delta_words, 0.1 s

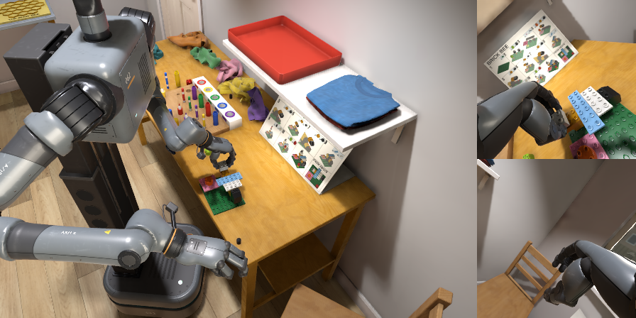R -15 748 366, 46 88 -10, 85 -47 -22, 44, tips 17 16 124, 26 77 125, 6 77 125, -13 40 67. L -53 938 871, 0 100 0, -91 0 -40, 26, tips 17 -25 123, 25 -67 125, 6 -68 124, -13 -42 57. Base. Camera 1045, 0 72 69, 100 -1 0

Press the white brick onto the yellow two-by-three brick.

R right 0 open 1t500500500i500500500r500500499 L right 1 down 1 near 3 tipaway 0 close 15t502484496i499509498m500507498r500500500 B500500500
